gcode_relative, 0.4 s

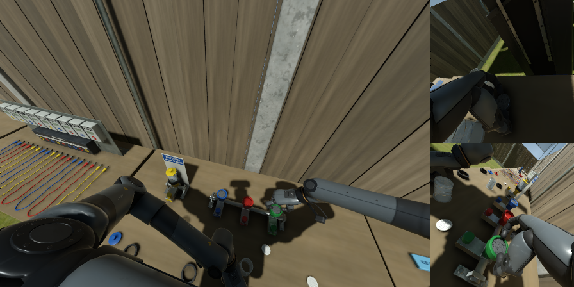R 480 -166 102, 0 3 -100, 3 100 3, 20, tips 17 21 108, 26 70 109, 6 45 65, -13 42 58. L 165 -28 1, -3 -2 -100, 70 71 -4, 21, tips 17 -20 108, 26 -72 109, 6 -44 75, -13 -40 66. Base. Camera 129 24 776, 70 21 -68, 29 -96 0

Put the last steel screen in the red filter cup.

T1 G91 G1 X-7.0 Y-5.3 Z13.0 A0.0 B0.1 C-1.0 S31.5
T1 M100 (thumb) 0.7 -6.6 0.8
T1 M100 (index) 0.7 5.8 0.0
T1 M100 (middle) 0.0 -1.1 6.2
T1 M100 (ring) -0.2 -0.4 4.6
T2 G91 G1 X0.0 Y0.0 Z0.0 A0.0 B0.0 C0.0 S18.0
T2 M100 (index) 0.4 1.4 0.0
T2 M100 (middle) 0.0 0.0 -1.6
T2 M100 (ring) 0.0 0.0 -1.1
